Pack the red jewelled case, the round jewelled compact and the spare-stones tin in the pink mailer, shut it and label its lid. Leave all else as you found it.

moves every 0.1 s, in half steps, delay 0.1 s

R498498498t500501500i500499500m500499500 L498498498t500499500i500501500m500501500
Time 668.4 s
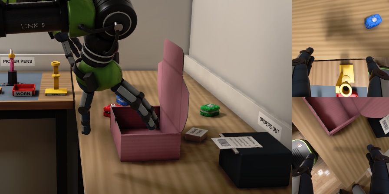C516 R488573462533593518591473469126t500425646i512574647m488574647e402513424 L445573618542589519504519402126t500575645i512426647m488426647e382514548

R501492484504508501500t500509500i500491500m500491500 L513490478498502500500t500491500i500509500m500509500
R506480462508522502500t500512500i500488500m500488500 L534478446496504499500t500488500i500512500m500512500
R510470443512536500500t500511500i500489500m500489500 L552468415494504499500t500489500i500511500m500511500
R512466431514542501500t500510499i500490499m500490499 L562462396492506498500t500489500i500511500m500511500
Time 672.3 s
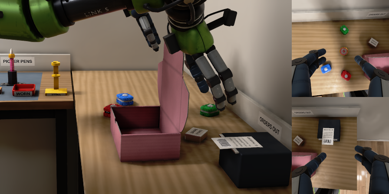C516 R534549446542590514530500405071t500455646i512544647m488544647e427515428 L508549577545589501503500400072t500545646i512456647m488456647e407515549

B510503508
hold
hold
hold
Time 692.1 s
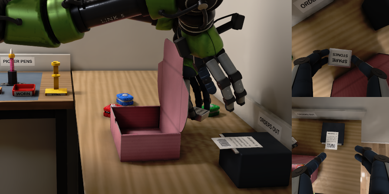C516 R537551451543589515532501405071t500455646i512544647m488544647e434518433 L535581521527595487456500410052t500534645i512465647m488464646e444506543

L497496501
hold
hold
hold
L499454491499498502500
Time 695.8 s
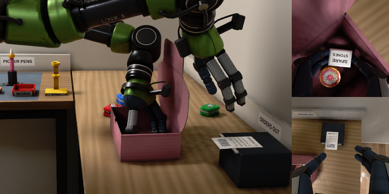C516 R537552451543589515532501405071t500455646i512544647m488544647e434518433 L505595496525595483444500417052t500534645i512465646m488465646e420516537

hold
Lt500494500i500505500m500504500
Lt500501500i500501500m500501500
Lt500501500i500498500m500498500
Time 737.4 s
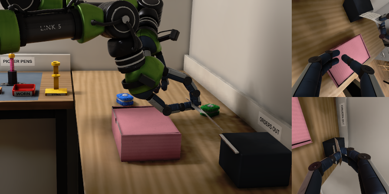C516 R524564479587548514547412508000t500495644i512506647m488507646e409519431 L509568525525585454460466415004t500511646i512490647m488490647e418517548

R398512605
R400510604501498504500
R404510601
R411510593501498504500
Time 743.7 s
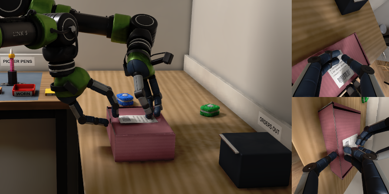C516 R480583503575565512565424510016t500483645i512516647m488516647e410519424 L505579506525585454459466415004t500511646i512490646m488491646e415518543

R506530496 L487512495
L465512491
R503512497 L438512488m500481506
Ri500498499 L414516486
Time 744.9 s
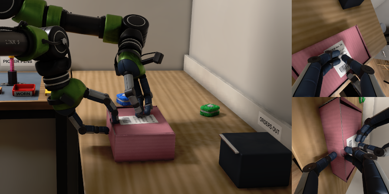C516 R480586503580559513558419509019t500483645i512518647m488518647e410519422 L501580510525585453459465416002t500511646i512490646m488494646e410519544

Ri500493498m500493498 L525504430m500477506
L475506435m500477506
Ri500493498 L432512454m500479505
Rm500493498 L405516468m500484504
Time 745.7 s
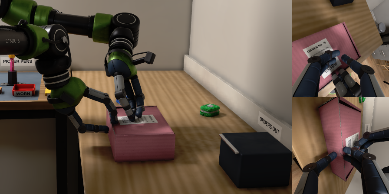C516 R480585502579560513559420510014t500483645i512514646m488514647e410519422 L494578500525585454459466415009t500511646i512490646m488480650e403520542

Ri500501500 Lm500501500
Ri500504500m500503500 Lm500512497
Ri500505501m500505501 L497496501m500514496
Lm500511496
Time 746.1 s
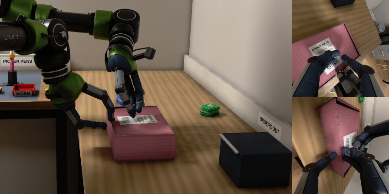C516 R479583501578561512560421510013t500483645i512513646m488512646e409519420 L494576502525585454459466415008t500511646i512490646m488481650e402520543

R497494497t500496500i500506500m500507500 L499494504t500504500i500496501m500502498
R489474477499500502500t500488500i500513500m500514500 L500474530t500512500i500487501m500490499
R482452451499498502500t500484500i500517500m500517500 L502450560t500520500i500479501m500481500
R482438426499494508500 L498438589503494497500t500519500i500480500m500481500
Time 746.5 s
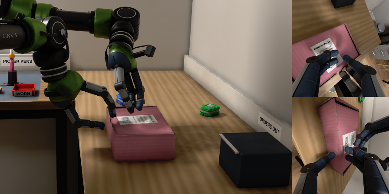C516 R478582500578561512561421510023t500479645i512519646m488519646e408518419 L494575503525585454459466415011t500515646i512487647m488486647e402520543

R492436410497490514500 L490440603506488496500
R507442405495486519500 L481456612511478493500
R518450402493482525500 L473470616513470492500
R526458405492478529500 L468484618516464491500
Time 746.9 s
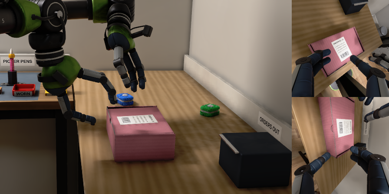C516 R477571485572568516566427515049t500466645i512533647m488533647e400515410 L493565521530586459465470411049t500534646i512467647m488468647e399520543

R528464410494478530500 L468490612516464491500
R519476437 L475494580513474492500
R511486464496492511500 L486498544
hold
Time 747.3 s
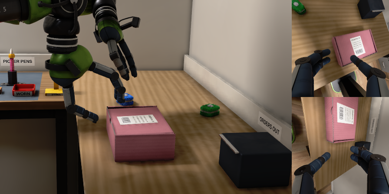C516 R481566473560578520574437524050t500466645i512533647m488533647e391515416 L489563537540587471479477405050t500534646i512467647m488467647e389520541

hold
hold
hold
hold
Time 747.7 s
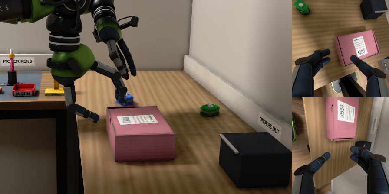C516 R482566471558579520574439526050t500466645i512533647m488533647e391515418 L488563539541587473481479404050t500534646i512467647m488467647e388519540

hold
hold
hold
hold
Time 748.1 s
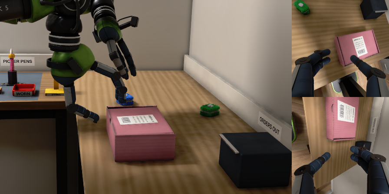C516 R481566471558579520574439526050t500466645i512533647m488533647e391515418 L488563539541587473481479404050t500534646i512467647m488467647e388519540

hold
hold
hold
hold
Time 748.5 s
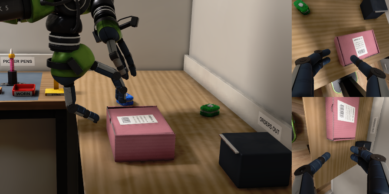C516 R482566471558579520574439526050t500466645i512533647m488533647e391515418 L488563539541587473481479404050t500534646i512467647m488467647e388519540

done
